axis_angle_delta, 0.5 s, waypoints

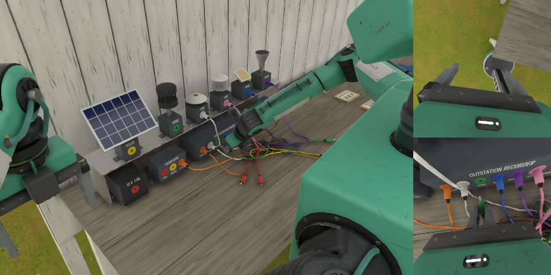R 677 -324 51, 55 -4 -84, -7 -100 0, 13. L 413 389 453, 0 0 -100, 0 -100 0, 110. Base. Camera 18 453 814, 58 -58 -57, -73 -68 -5

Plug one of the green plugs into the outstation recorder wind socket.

right position: 3.1 -1.0 0.5; rotation: 0.53 0.85 0.00 1.2; gripper: 0.0
base: 0.0 0.0 0.0
